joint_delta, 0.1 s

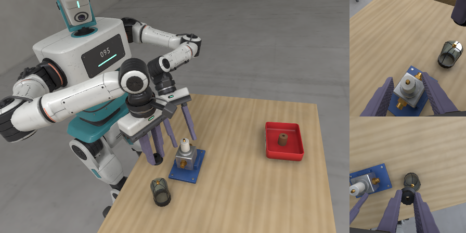R joints 105 39 -89 79 -81 102 -127, 530 -244 202, 0 0 -100, -20 -98 0, 25. L joints 78 12 -77 99 -129 77 49, 528 -96 129, 50 -36 -79, -58 -81 0, 58. Torso joints 359. Base. Camera 875 -568 713, -48 61 -63, 84 53 -13

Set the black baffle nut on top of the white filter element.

R500498501501500500498489 L537508533524541545505500 B500500500
